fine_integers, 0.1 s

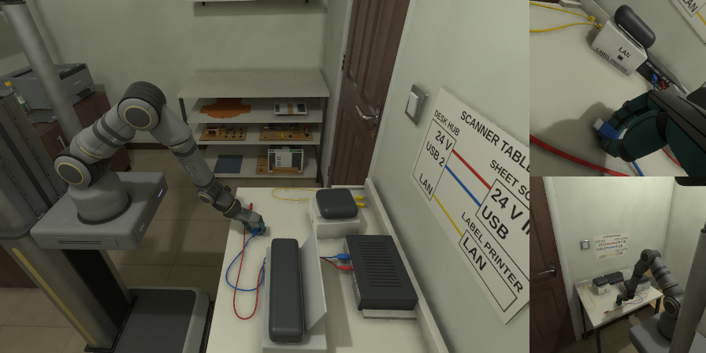R 499 49 793, 11 7 -99, 97 -21 10, 13, tips 13 26 104, 20 52 105, 5 53 105. Base. Camera 573 -597 1494, -5 81 -59, 100 4 -2
49871,4865,79296,24238,19577,2009,1349,1302,2637,10391,1987,5239,10497,522,5253,10505,0,0,0

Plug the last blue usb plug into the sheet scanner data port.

49875,4869,79264,24231,19567,2023,0,1497,4604,9696,1903,4355,10219,457,4434,10122,2,-1,0
